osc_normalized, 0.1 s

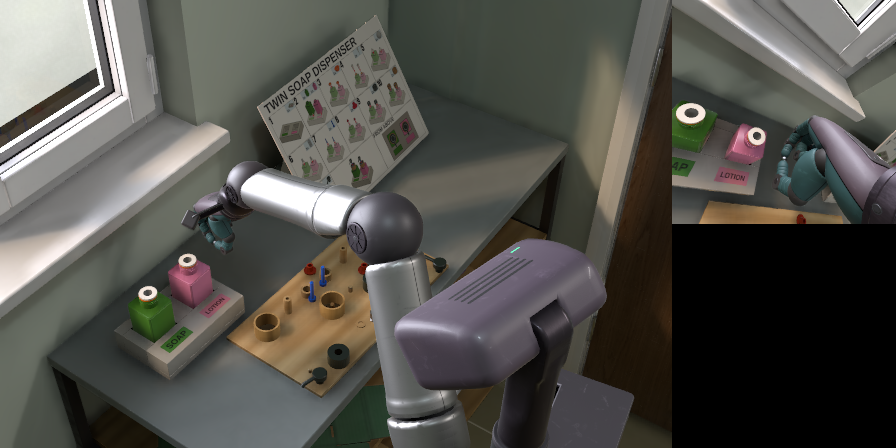R 620 -323 156, 0 0 -100, 91 -42 0, 1, tips 17 32 106, 19 53 108, 7 44 69, -10 40 62, -22 39 56. Base. Camera -155 716 1354, 34 -66 -67, -89 -45 -1

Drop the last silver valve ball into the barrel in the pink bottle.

[0.065, 0.046, -0.046, 0.000, 0.000, 0.000, 0.99, 0.000, 0.000, 0.000, 0.000, 0.000, 0.000, 0.000, 0.000, 0.000, 0.000, 0.000, 0.000, 0.000, 0.000, 0.000, 0.000, 0.000, 0.000]
